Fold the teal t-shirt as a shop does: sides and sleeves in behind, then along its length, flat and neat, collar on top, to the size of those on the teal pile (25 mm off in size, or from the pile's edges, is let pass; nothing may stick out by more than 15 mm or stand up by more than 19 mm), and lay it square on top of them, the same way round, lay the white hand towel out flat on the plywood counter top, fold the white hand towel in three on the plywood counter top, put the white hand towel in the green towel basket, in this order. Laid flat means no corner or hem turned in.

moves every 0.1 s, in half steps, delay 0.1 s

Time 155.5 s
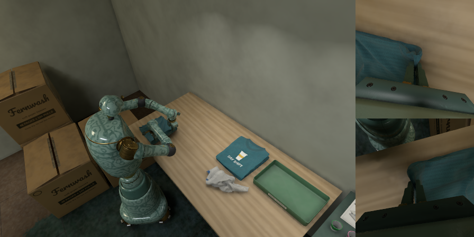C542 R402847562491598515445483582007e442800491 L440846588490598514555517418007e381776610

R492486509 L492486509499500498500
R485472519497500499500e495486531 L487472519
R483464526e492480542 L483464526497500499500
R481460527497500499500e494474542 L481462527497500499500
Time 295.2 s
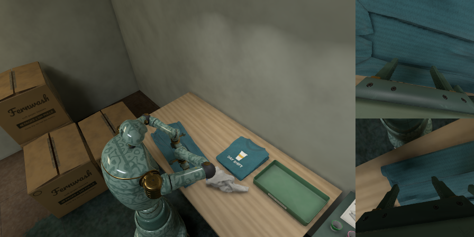C542 R464848476500600500455500589085e503770421 L448848521500600500547500411085e390789566

R502528499 L468528485
R500528500 L486528494
R500528500 L497528497
R499526498 L499526498
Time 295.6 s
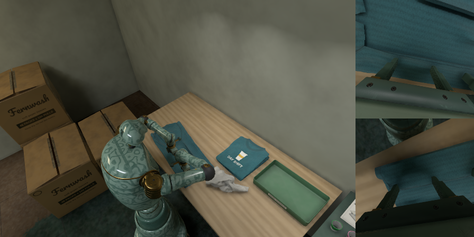C542 R464855476500600500455500589085e502774421 L442854518500600500547500412085e388792565

R500516500 L500516500
R501506502502498499500 L503508501
R508502504 L508502504
R513500507500500500500 L513500507
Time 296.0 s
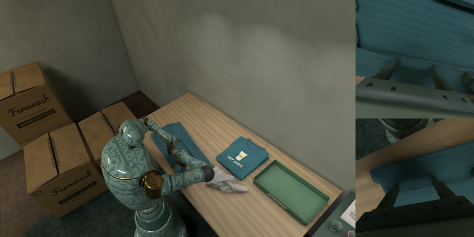C542 R464858476500600500454500589085e502776420 L442858518500600500547500412085e388793564

R518500509 L520500511
R520500511 L523500512
R519500509 L520500511
R517498507 L518498509
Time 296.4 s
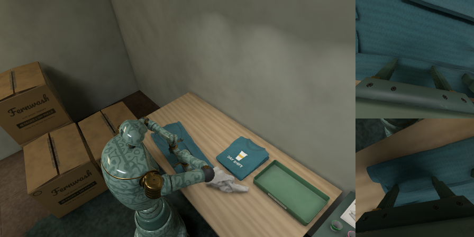C542 R468858478500600500454500589085e502776420 L447858520500600500547500411085e390793564

R512498505 L513498507
R508496504 L508496504
R503486501 L503484501
R500472500 L500472500
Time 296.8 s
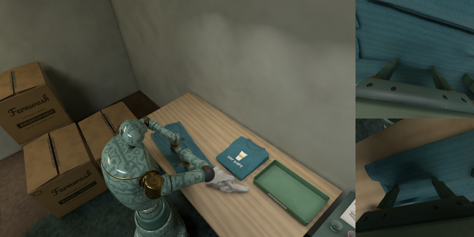C542 R471857479500600500454500589085e502775420 L449857522500600500547500412085e391792564

R500464500 L497466499
R501460502 L502462499
R508460506 L513460509
R523460514 L526460515
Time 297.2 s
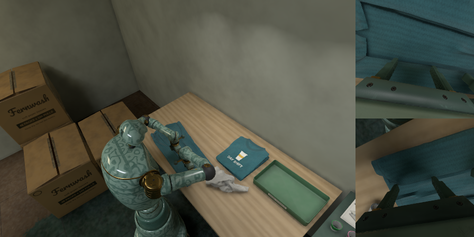C542 R471849479500600500454500589085e504769420 L450849522500600500546500411085e393788566

R539460524 L541460525e521484500
R550458533 L555460535
R561456540 L566458543
R563456541 L568460544
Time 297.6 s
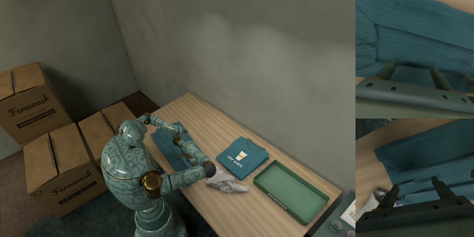C542 R480840485500600500454500589085e504763421 L460840528500600500546500411085e399783565

R541472525 L544474528
hold
hold
hold
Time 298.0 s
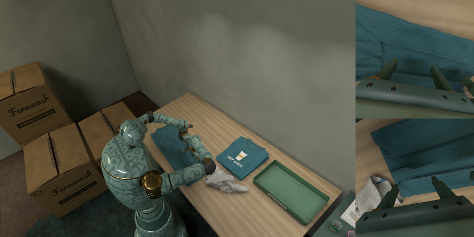C542 R488836490500600500454500589085e504761422 L468836533500600500546500411085e402781564

L500500500
hold
B500502500
B500508500
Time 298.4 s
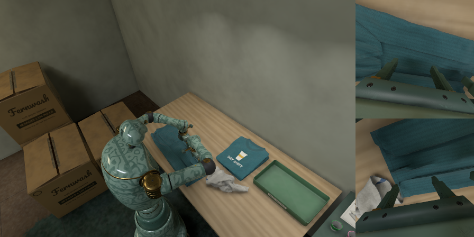C542 R488836490500600500454500589085e504761423 L468836533500600500546500411085e402781565

B500517500
B500527500
B500535500
B500542500
